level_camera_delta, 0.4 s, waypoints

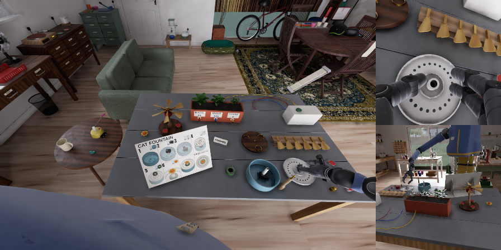R 699 827 405, 16 78 61, 97 -24 5, 41, tips 0 -32 176, 15 31 178, -15 31 178. Base. Camera 1714, 0 75 66, 100 1 0

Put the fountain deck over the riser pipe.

R502542505500500499494t500503500i500496500m500498499 B500500500
